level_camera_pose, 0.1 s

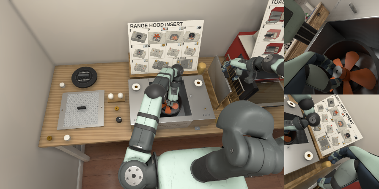R 426 657 479, 0 100 1, -51 -1 86, 48, tips 12 9 105, 20 69 106, 5 70 105, -8 34 55. L 174 902 454, 0 100 -1, 8 1 100, 19, tips 10 -24 104, 19 -60 105, 5 -52 104, -8 -35 48. Base. Camera 975, 1 87 49, 100 -1 0
R607664370500600501449499586048t500500500i500500500m500500500r500500500 L543725364500600499508501600019t500500500i500500500m500500500r500500500 B500500500

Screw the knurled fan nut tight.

R606664370500600501449499586048 L543726363500600499508501600022t500502500i500498500m500497500
